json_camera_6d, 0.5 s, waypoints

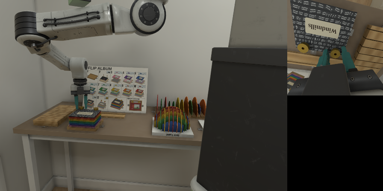R -338 60 955, -4 97 25, -95 4 -31, 34. Base. Camera 372, 4 -97 -25
{"arm": {"position": [-0.338, 0.060, 0.955], "rotation": [0.311, 0.251, -0.917, -0.950, 0.042, -0.311], "gripper": 0.034}, "base": [0.000, 0.000, 0.000]}

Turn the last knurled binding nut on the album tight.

{"arm": {"position": [-0.337, 0.060, 0.955], "rotation": [0.949, 0.114, -0.293, -0.312, 0.228, -0.922], "gripper": 0.034}, "base": [0.000, 0.000, 0.000]}
